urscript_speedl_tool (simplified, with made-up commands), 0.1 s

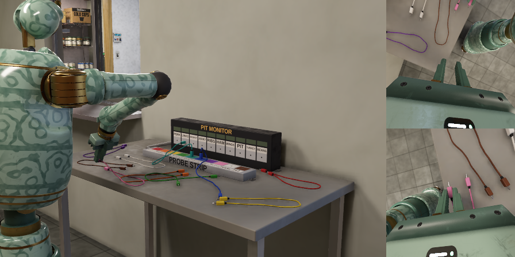R -380 426 1697, -34 87 36, 71 -2 70, 11. L -586 228 1878, 25 96 -15, -51 0 -86, 23. Base. Camera 1311, 0 18 98, 100 0 0

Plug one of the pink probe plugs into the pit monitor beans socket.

right: speedl(in_tool([-0.011, 0.050, -0.234, -0.28, -0.10, 0.24]), a=5)
right: rq_move(255)
left: speedl(in_tool([0.000, 0.000, 0.000, 0.00, 0.00, 0.00]), a=5)
left: rq_move(202)
set_base([0.000, 0.000, 0.00])
